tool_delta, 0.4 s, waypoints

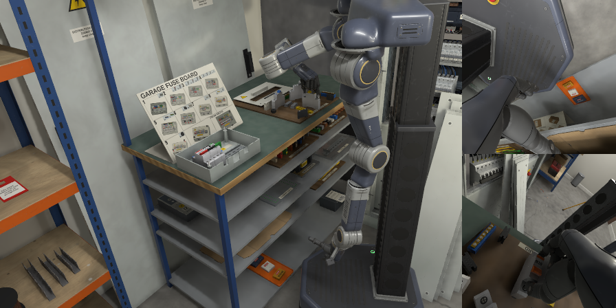R 306 681 1711, 7 99 7, 76 0 -66, 25, tips 15 18 124, 15 73 125, 7 43 70, -10 40 62, -21 39 56. L 232 1104 1116, -59 38 72, -49 -87 5, 96, tips 15 12 123, 21 -106 124, 4 -106 125, -13 -107 122, -28 -104 102. Base. Camera 1616, -5 50 87, 99 10 0

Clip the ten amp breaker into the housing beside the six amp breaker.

R504500444500500499485t501515497i502485497m500500496r500500496l500501497 L500500500500500500500 B500500500
